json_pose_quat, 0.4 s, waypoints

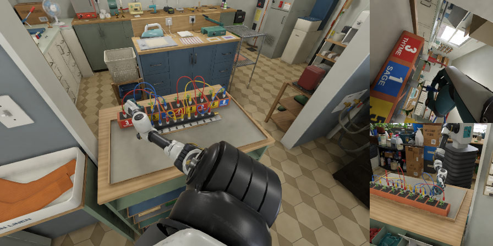R 576 -592 144, 27 -92 -29, 96 24 12, 1, tips 18 35 106, 18 58 107, 6 45 62, -10 43 55, -22 42 50. Base. Head -64 45. Camera 28 -79 704, 31 -63 -71, -90 -44 0
{"arm": {"position": [0.576, -0.592, 0.144], "rotation": [0.499, 0.521, 0.610, -0.328], "gripper": 0.001, "thumb": [0.018, 0.035, 0.106], "index": [0.018, 0.058, 0.107], "middle": [0.006, 0.045, 0.062], "ring": [-0.010, 0.043, 0.055], "little": [-0.022, 0.042, 0.050]}, "base": [0.000, 0.000, 0.000], "head": [-1.118, 0.785]}

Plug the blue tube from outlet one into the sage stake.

{"arm": {"position": [0.577, -0.593, 0.140], "rotation": [0.503, 0.522, 0.607, -0.326], "gripper": 0.000, "thumb": [0.019, 0.045, 0.101], "index": [0.020, 0.050, 0.103], "middle": [0.006, 0.045, 0.063], "ring": [-0.011, 0.043, 0.056]}}
